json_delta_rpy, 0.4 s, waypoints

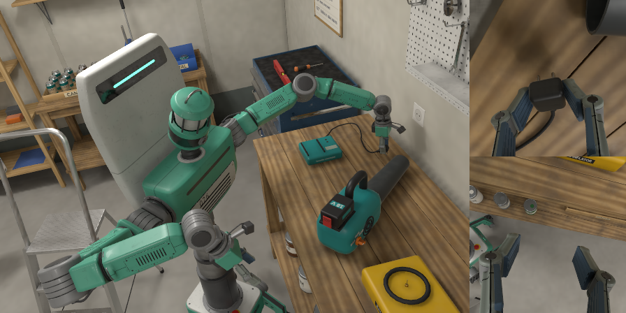R 443 -312 1189, 39 30 -87, 63 -77 1, 63. L 558 677 931, 9 0 -100, 0 -100 0, 36. Base. Camera 862 -871 2057, -48 66 -58, 86 49 -15

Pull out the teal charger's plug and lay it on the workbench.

{"right": {"position": {"x": -0.4, "y": 0.1, "z": 0.1}, "rotation": {"roll": 0.1, "pitch": 0.0, "yaw": 0.0}}, "left": {"position": {"x": -1.3, "y": -0.4, "z": -18.4}, "rotation": {"roll": -0.2, "pitch": 0.3, "yaw": -0.2}, "grip": 0.00}, "base": {"forward": 0.0, "left": -0.1, "turn_left": 0.0}}
